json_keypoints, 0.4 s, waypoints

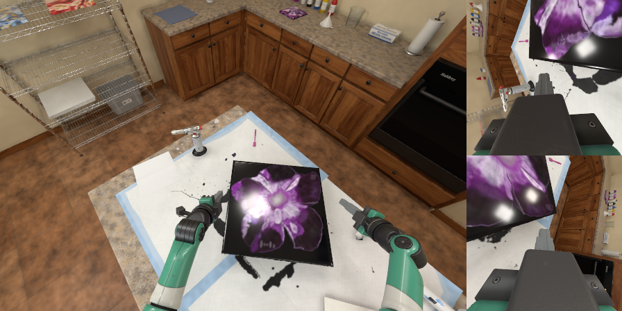R 512 -406 1120, 74 11 -66, 64 -40 65, 0. L 547 50 1115, 69 -26 -67, -71 -11 -69, 0. Base. Head 0 57. Camera 270 0 1821, 54 0 -84, 0 -100 0
{"right": {"points": [422.9, -419.7, 1199.8, 505.5, -402.3, 1113.9, 518.3, -410.4, 1127.0]}, "left": {"points": [463.3, 81.4, 1196.2, 539.4, 49.4, 1108.5, 553.6, 51.5, 1122.4]}, "base": [0.0, 0.0, 0.000], "head": [0.000, 1.001]}

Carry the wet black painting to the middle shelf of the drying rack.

{"right": {"points": [422.6, -440.2, 1196.0, 502.5, -425.1, 1107.2, 516.1, -430.3, 1120.9]}, "left": {"points": [478.9, 94.0, 1195.5, 553.8, 61.8, 1106.9, 568.2, 63.9, 1120.6]}, "base": [0.1, 0.1, 0.000]}
